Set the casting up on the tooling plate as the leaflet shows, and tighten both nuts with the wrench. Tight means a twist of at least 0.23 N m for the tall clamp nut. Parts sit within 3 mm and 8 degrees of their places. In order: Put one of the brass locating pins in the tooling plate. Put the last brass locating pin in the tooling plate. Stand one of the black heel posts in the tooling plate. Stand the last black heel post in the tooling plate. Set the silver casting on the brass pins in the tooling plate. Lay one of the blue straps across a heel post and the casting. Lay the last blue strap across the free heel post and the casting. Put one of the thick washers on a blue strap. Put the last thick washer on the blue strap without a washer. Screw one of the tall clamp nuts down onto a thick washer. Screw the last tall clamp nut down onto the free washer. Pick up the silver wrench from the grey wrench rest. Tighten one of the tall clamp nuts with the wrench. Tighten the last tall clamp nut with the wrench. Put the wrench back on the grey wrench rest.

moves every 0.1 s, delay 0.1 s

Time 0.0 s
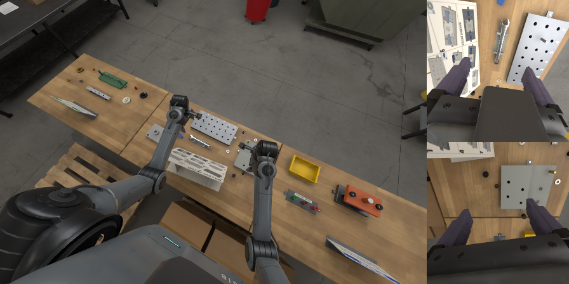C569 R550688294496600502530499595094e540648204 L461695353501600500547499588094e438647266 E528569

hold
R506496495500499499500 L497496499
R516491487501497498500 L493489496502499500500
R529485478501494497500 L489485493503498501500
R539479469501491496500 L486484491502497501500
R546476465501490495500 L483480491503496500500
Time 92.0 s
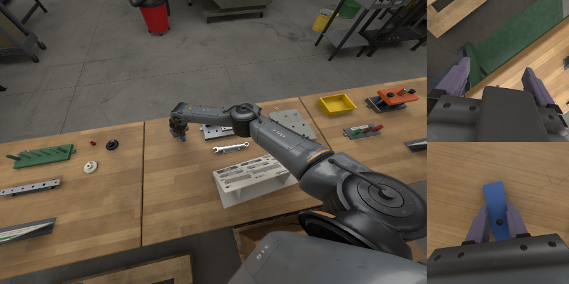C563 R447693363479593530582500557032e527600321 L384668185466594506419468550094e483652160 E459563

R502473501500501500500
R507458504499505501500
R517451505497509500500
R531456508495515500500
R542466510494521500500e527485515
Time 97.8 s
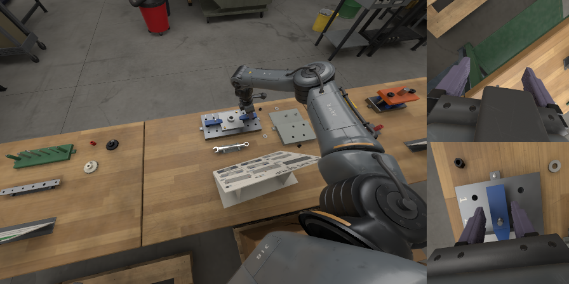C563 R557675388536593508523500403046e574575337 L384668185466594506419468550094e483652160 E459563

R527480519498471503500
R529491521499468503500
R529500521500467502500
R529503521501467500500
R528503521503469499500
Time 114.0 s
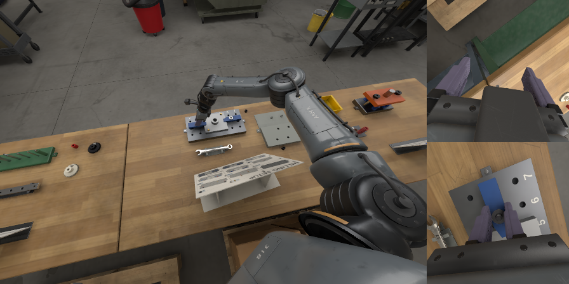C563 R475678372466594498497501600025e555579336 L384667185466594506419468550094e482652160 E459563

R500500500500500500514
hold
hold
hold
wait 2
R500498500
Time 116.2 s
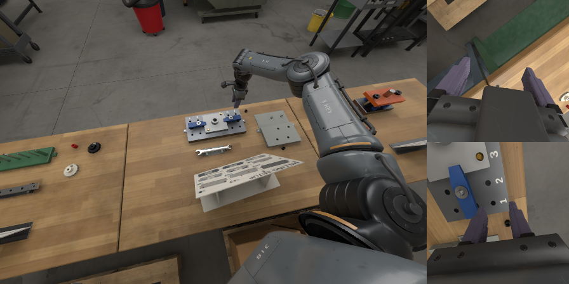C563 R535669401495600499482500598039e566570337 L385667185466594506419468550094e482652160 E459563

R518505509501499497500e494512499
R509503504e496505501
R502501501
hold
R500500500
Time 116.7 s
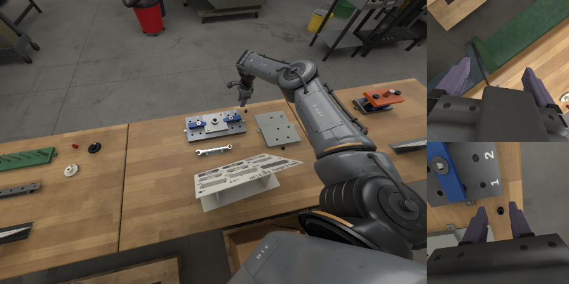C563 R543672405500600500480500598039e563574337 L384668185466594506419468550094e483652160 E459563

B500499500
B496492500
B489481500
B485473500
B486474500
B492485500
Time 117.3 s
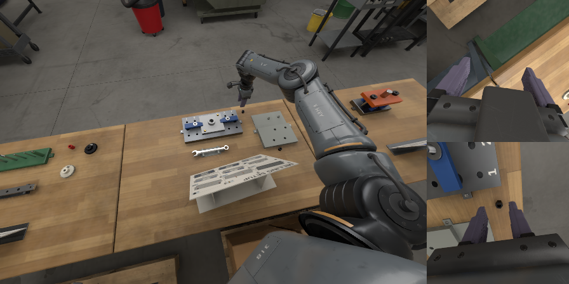C563 R543672405500600500480500598039e563574337 L384668185466594506419468550094e483652160 E459563

hold
hold
hold
hold
hold
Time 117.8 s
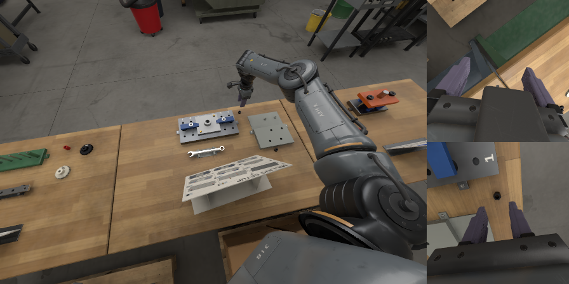C563 R543672405500600500480500598039e563574337 L384668185466594506419468550094e483652160 E459563

hold
hold
hold
hold
R500500499500493500500
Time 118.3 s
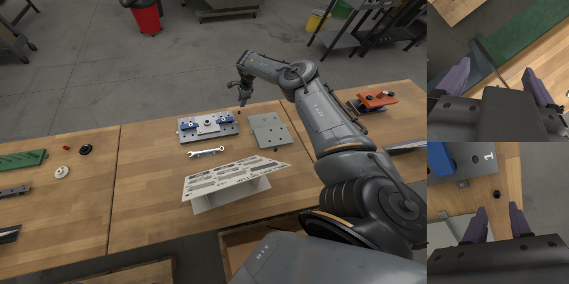C563 R543672405500600500480500598039e563574337 L384668185466594506419468550094e483652160 E459563

R500502499500486500500
R501513499500484500500
R501525499500485500500
R500533498500490500500
R499534499500495500500
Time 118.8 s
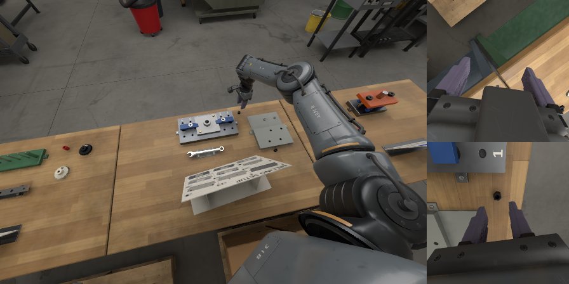C563 R544678404500600500459500591039e562577337 L384668185466594506419468550094e483652160 E459563

R500529500
R500523500500499500500
R501518501
R500513501
R500507501
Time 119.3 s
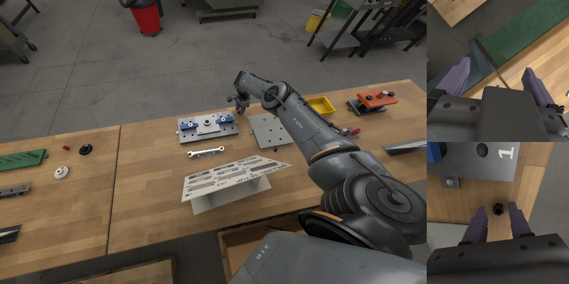C563 R544693404500600499454501589039e554592333 L384668185466594506419468550094e483652160 E459563

hold
hold
R500499500501500500471
hold
hold
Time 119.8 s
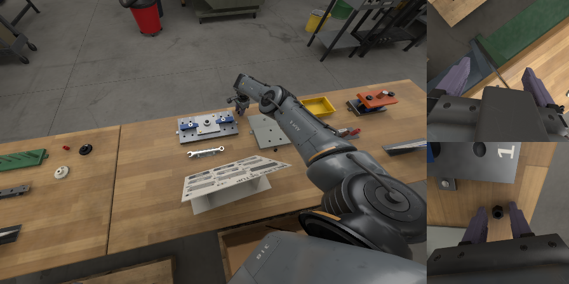C563 R543694404500600500454500589039e554592333 L384668185466594506419468550094e483652160 E459563

hold
hold
hold
hold
hold
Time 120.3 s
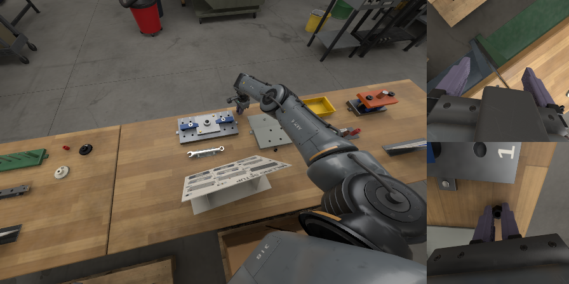C563 R544694404500600500454500589016e554592333 L384668185466594506419468550094e483652160 E459563

hold
R500500500500500500504
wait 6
R500488500
R500475500
R498461499499499500500
R493454494499497500500
R483456485500493500500
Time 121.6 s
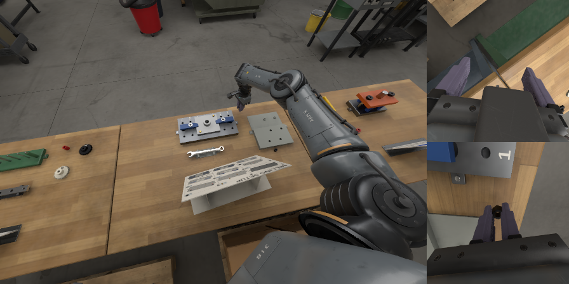C563 R542679403500600500452499588016e563576337 L384668185466594506419468550094e483652160 E459563

R474465476499489500500
R466478470499486500500
R461490466499484500500
R460496466500484500500
R464499468500485500500
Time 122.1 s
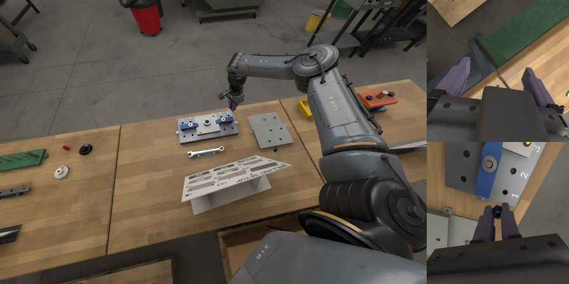C563 R526668389500600500433500574016e569565337 L384668185466594506419468550094e483652160 E459563

R472504476500488500500
R482509484499492500500
R491512492499496500500
R497512498
R500508500
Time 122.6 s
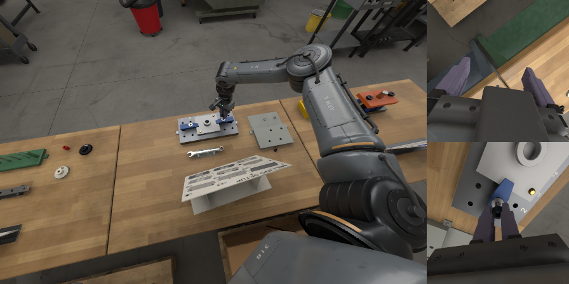C563 R515672379500600500422500562016e564565337 L384668185466594506419468550094e483652160 E459563

hold
hold
hold
R500500501
R501503501
R501505500
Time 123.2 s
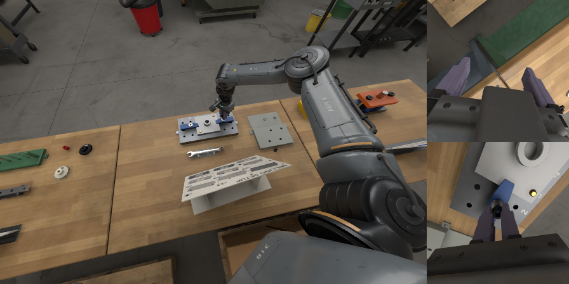C563 R515673379500600500422500562016e563566337 L384668185466594506419468550094e483652160 E459563

R500505500
R499504500
R500504500
R500504500
R500502500501500500500
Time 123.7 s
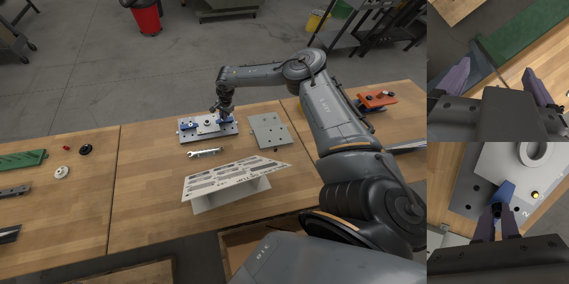C563 R515676379500600500422500562017e563567337 L384668185466594506419468550094e483652160 E459563

hold
hold
hold
R500501501500524500500
R500501501500548500500
R500501501501556500500
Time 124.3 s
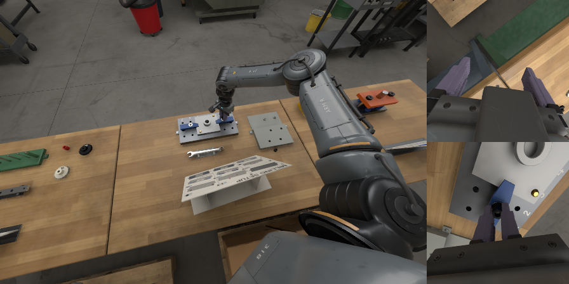C563 R515676379500600500440500580016e564569337 L384668185466594506419468550094e483652160 E459563

R500501501500557500500
R500501501500557500500
R500501501501557500500
R500501501501557500500
R500501501500557500500
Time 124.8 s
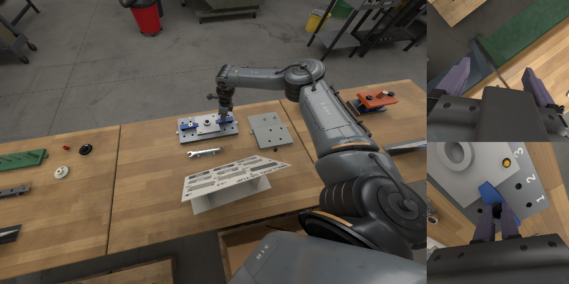C563 R515676379500600500532500595016e566574337 L384668185466594506419468550094e483652160 E459563

R500501501501557500500
R500501501501556500500
R500501501500557500500e502506498
R500501501500557500500
R501501501501556500500
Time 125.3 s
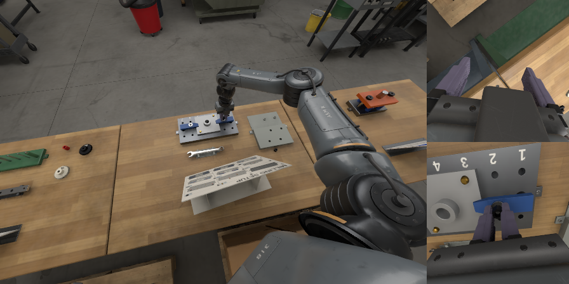C563 R515676379500600500600500505016e567580336 L384668185466594506419468550094e483652160 E459563

R501501501501556500500
R501501501500557500500
R501501501500557500500
R501501501500556500500
R501501501500556500500
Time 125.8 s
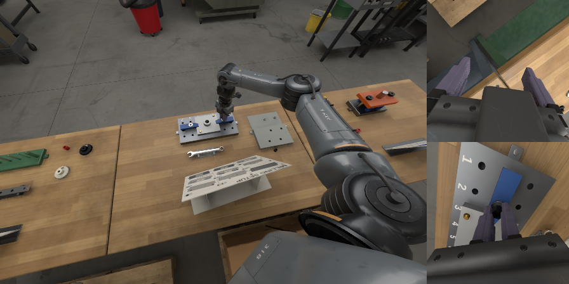C563 R515676379500600500561500420016e568584336 L384668185466594506419468550094e483652160 E459563

R501501501500557500500e501504499
R501501501500557500500e501499500
R501501501500556500500
R501501501501556500500e501500500
R501501501501556500500
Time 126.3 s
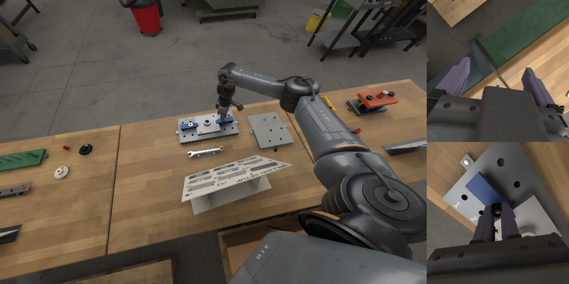C563 R515676379500600500459500409016e568586335 L384667185466594506419468550094e483652160 E459563

R501501501500556500500e499500500
R501501501500557500500e500498500
R501501500500555500500
R501501500500548500500
R501501500500538500500
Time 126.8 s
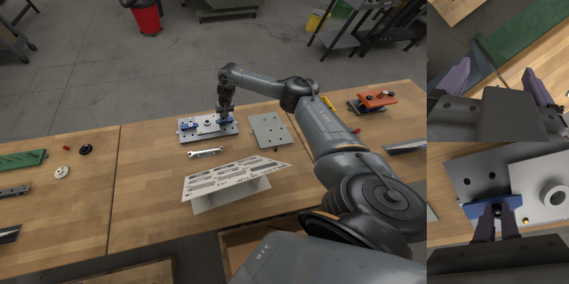C563 R515676379500600500400500493016e568586335 L384668185466594506419468550094e483652160 E459563

R501501500500522500500
hold
hold
R501501500500500500511
hold
hold
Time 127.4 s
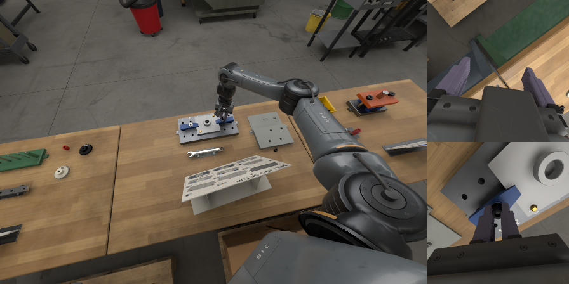C563 R515676379500600500404500529016e569588335 L384667185466594506419468550094e483652160 E459563

hold
hold
hold
R499499500500495500500
R499499500500475500500
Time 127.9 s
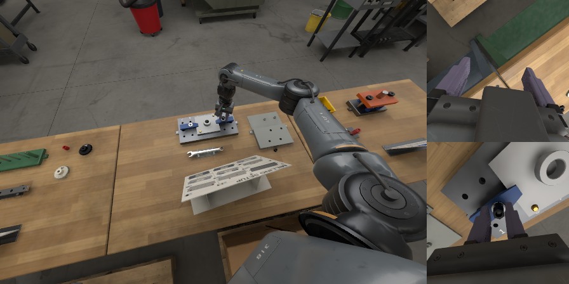C563 R515676379500600500404500527027e569588335 L384667185466594506419468550094e483652160 E459563

R499500500500453500500
R500500501500443500500e500491501
R500500501500441500500
R500500500500441500500
R500500499500442500500
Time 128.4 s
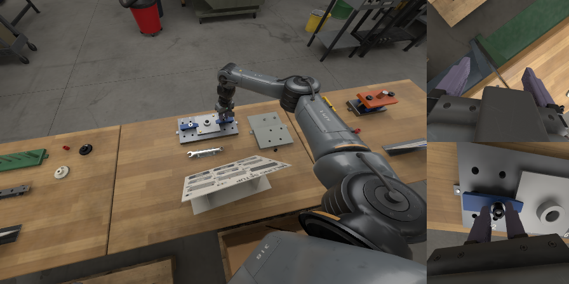C563 R515676379500600500420500440027e568585335 L384668185466594506419468550094e483652160 E459563

R500499500500442500500e499489502
R500500501500441500500
R500500501500441500500
R500500499500442500500
R500500499500442500500
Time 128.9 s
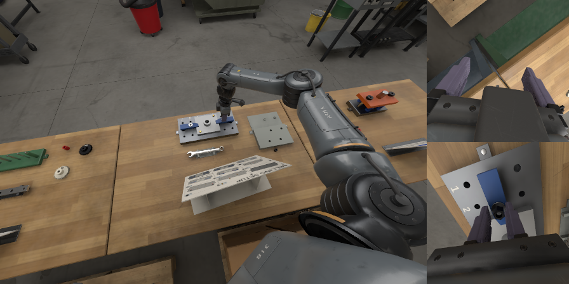C563 R515676379500600500519500402027e568580336 L384668185466594506419468550094e483652160 E459563

R500500500501441500500e498489502
R500500500501442500500
R500500500500442500500
R500500500500442499500
R499499500500441500500
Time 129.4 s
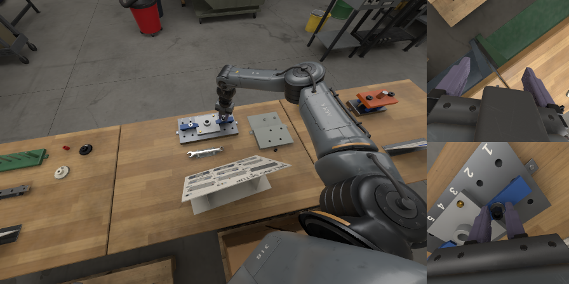C563 R515677379500600500597500475027e567576337 L384668185466594506419468550094e483652160 E459563

R500500500500441500500e496488501
R500500501500442500500
R500500500500442500500
R500500500500441500500
R500500500500441500500e497494501
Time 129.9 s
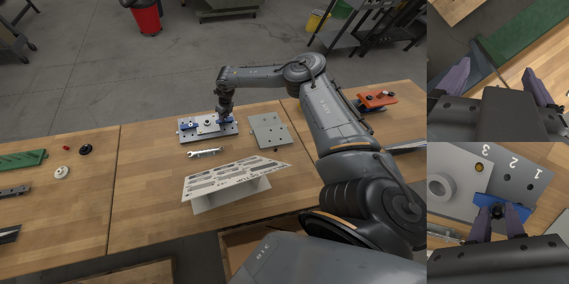C563 R515676379500600500564500577027e564570337 L384667185466594506419468550094e483652160 E459563

R500500500500443500500e501502500
R500500500500450500500e502504499
R501500500500461500485e502503501
R500500500500478500500
hold
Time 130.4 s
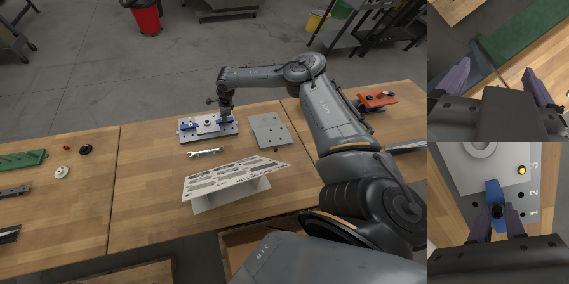C563 R515676379500600500478500598027e564569337 L384668185466594506419468550094e483652160 E459563

R499499500500499500500
hold
hold
R500500501500504500500
R500500501500525500500
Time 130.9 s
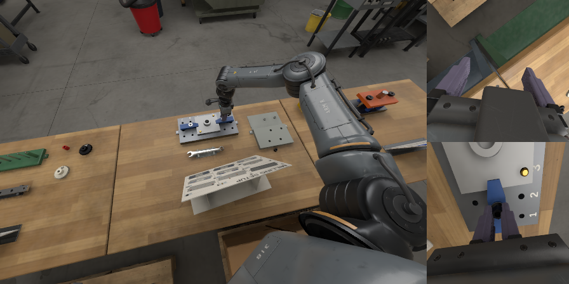C563 R515676379500600500479500598017e564569337 L384668185466594506419468550094e483652160 E459563

R500500501500547500500
R500500501501557500500
R500500501500559500500
R500500501500559500500
R500500501501558500500
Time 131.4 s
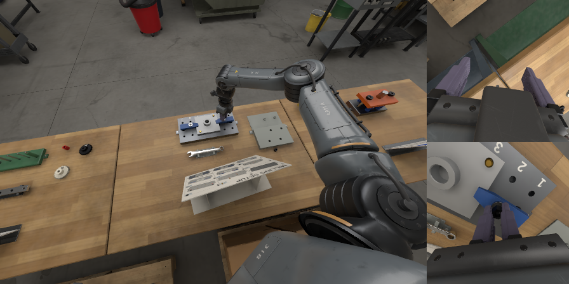C563 R515676379500600500565500576017e566574337 L384668185466594506419468550094e483652160 E459563

R500500501501558500500
R500500502500559500500
R500500502500559500500
R501500502501558500500
R501500502501558500500e501505500
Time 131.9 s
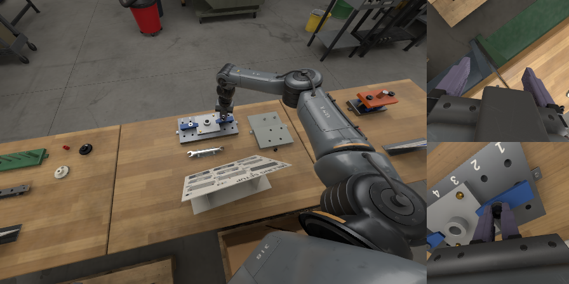C563 R515676379500600500597500475017e567580336 L384667185466594506419468550094e483652160 E459563

R501500502500559500500
R501500502500559500500
R501500501501559500500
R501500501501559500500
R501500501500558500500
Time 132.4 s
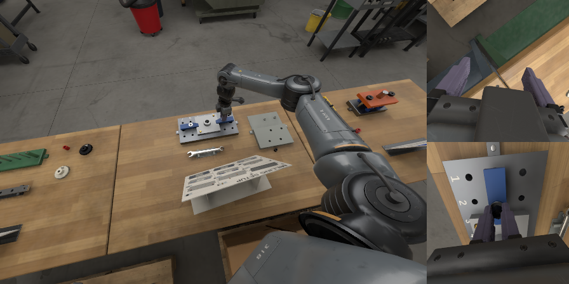C563 R515676379500600500519500402017e568584336 L384668185466594506419468550094e483652160 E459563

R502500501500558500500e501504499
R501500501500558500500e500499500
R501500501500559500500
R501500500500559500500e500500500
R501500500500558500500
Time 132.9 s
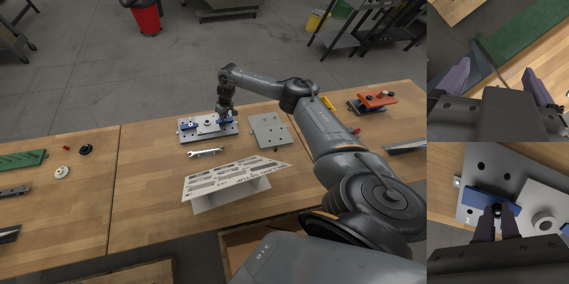C563 R515676379500600500419500441017e568587335 L384668185466594506419468550094e483652160 E459563

R501500500500557500500
R501500500500550500500
R501500500500539500500e502501499
R501500500500522500500
R501500500500507500500
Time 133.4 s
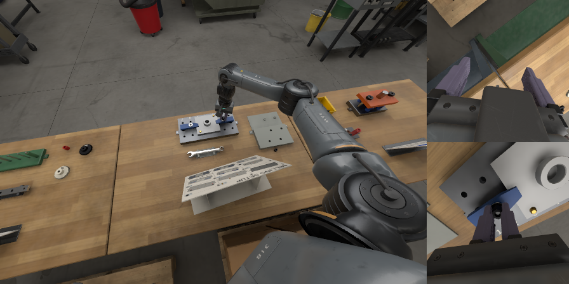C563 R515676379500600500404500526017e568588335 L384668185466594506419468550094e483652160 E459563

hold
hold
R501500500500500500511
hold
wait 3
R499500500
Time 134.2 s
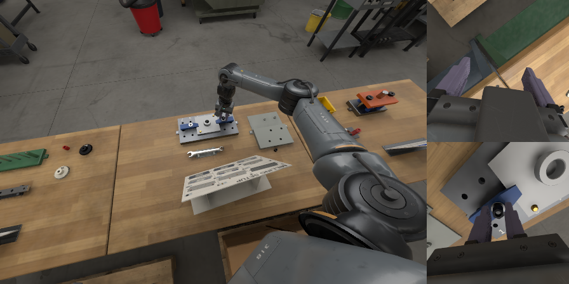C563 R515676379500600500404500529028e568588335 L384668185466594506419468550094e483652160 E459563

R499500500500486500500
R499500500500462500500
R499500500500447500500
R500499500500443500500
R500499500500442500500
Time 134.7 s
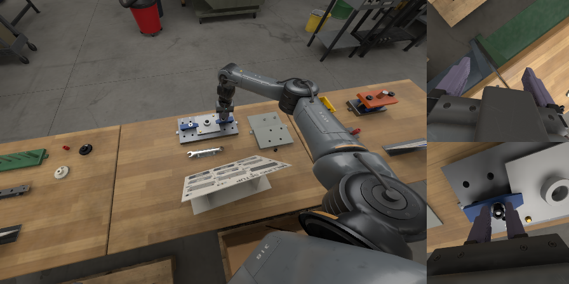C563 R515677379500600500402500481028e568587335 L384668185466594506419468550094e483652160 E459563

R500500500500441500500e501490501
R500500500500441500500
R500500500500442500500
R500500500500442500500
R500500500500441500500
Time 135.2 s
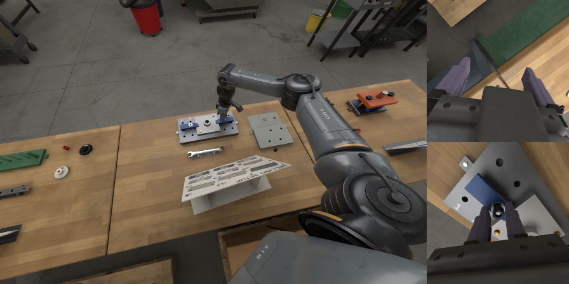C563 R515677379500600500475500403028e568583336 L384668185466594506419468550094e483652160 E459563

R500500501500441500500e498489501
R500499500500441500500
R500499500500442500500
R500501500500442500500
R500500500501441500500
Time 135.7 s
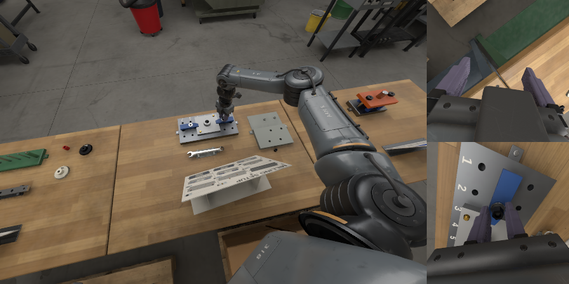C563 R515676379500600500583500444028e567577337 L384668185466594506419468550094e483652160 E459563

R499500500501441500500
R500500500500442499500e494489501
R500500500500442499500
R500499500500442500500
R500500500500442500500e495487500
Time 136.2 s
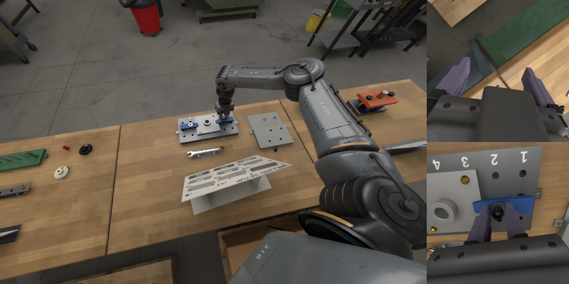C563 R515676379500600501591499541028e565572337 L384667185466594506419468550094e483652160 E459563

R500500500500441500500
R500500500500441500500e498494501
R500500500500446500500e501501499
R501500500500455500500e503506501
R500500500500469500485 Le500500500
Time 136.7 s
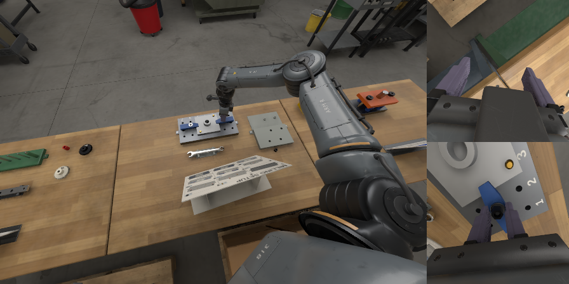C563 R515676379500600501505499600028e564569337 L384668185466594506419468550094e483652160 E459563

R500501500500486500500
R500500500
hold
hold
hold
